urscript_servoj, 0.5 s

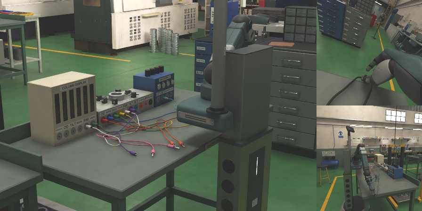R joints 78 51 98 -15 27, 223 -637 8, 31 -15 -94, -16 -98 10, 8, tips 15 31 125, 15 63 125, 7 44 74. Torso joints 665. Base. Camera -1111 1775 767, 62 -73 -28, -76 -65 0
servoj([1.3628, 0.8955, 1.7033, -0.2688, 0.4644])
rq_move(235)
set_thumb([0.015, 0.031, 0.125])
set_index([0.015, 0.063, 0.125])
set_middle([0.007, 0.044, 0.074])
set_torso([0.665])
set_base([0.000, 0.000, 0.0000])

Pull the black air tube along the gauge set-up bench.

servoj([1.3611, 0.8654, 1.6425, -0.0742, 0.4293])
rq_move(219)
set_thumb([0.015, 0.025, 0.126])
set_index([0.015, 0.064, 0.125])
set_middle([0.007, 0.044, 0.073])
